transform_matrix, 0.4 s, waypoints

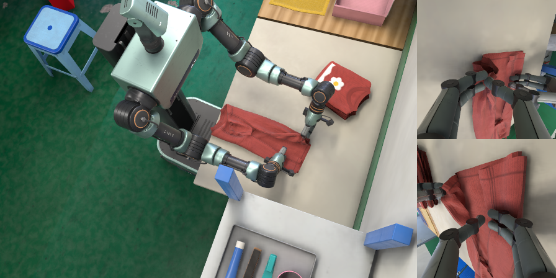R 546 -39 28, -1 62 -78, -5 -78 -62, 4, tips 0 -11 146, 12 10 146, -12 10 146. L 597 69 48, -3 -52 -86, -6 -85 52, 0, tips 0 5 142, 12 -6 144, -12 -8 145. Base. Camera 709 -450 1695, -27 19 -94, 88 46 -16
right matrix: 0.999 -0.048 -0.007 0.546 -0.033 -0.784 0.620 -0.039 -0.035 -0.619 -0.785 0.028; gripper: 0.004; thumb: 0.000 -0.011 0.146; index: 0.012 0.010 0.146; middle: -0.012 0.010 0.146
left matrix: 0.998 -0.059 -0.034 0.597 -0.068 -0.854 -0.515 0.069 0.001 0.517 -0.856 0.048; gripper: 0.000; thumb: 0.000 0.005 0.142; index: 0.012 -0.006 0.144; middle: -0.012 -0.008 0.145
base: 0.000 0.000 0.000

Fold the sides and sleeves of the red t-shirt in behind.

right matrix: 0.999 -0.048 -0.007 0.545 -0.033 -0.784 0.620 -0.039 -0.035 -0.619 -0.784 0.028; index: 0.012 0.011 0.147; middle: -0.012 0.010 0.147
left matrix: 0.998 -0.059 -0.036 0.604 -0.069 -0.879 -0.473 0.042 -0.004 0.474 -0.881 0.050; thumb: 0.000 -0.011 0.133; index: 0.012 0.007 0.138; middle: -0.012 0.006 0.138
